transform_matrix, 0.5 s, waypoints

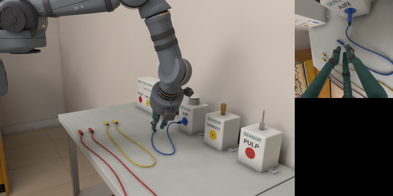R 623 -46 52, 21 60 -77, 68 -66 -32, 21. Base. Camera 133 -790 403, 49 83 -27, 86 -51 1
matrix: 0.699 0.682 0.214 0.623 0.459 -0.658 0.596 -0.046 0.548 -0.319 -0.774 0.052; gripper: 0.021
base: 0.000 0.000 0.000

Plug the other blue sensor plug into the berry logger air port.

matrix: 0.704 0.676 0.219 0.640 0.454 -0.664 0.594 -0.001 0.547 -0.318 -0.774 0.027; gripper: 0.019
